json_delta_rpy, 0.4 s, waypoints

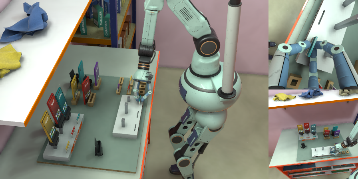R 339 130 60, 21 60 -77, 97 -25 6, 8, tips 0 -15 145, 9 5 146, -8 5 145. Base. Camera 514 1472 1231, -9 -77 -63, -99 11 0

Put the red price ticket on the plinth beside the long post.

{"arm": {"position": {"x": 0.0, "y": 0.0, "z": 15.6}, "grip": 0.11, "thumb": {"thumb_x": 0.0, "thumb_y": 0.0, "thumb_z": 1.0}, "index": {"index_x": 4.7, "index_y": 2.7, "index_z": 0.9}, "middle": {"middle_x": -5.2, "middle_y": 3.1, "middle_z": 1.0}}, "base": {"forward": -0.2, "left": 0.3, "turn_left": 0.0}}
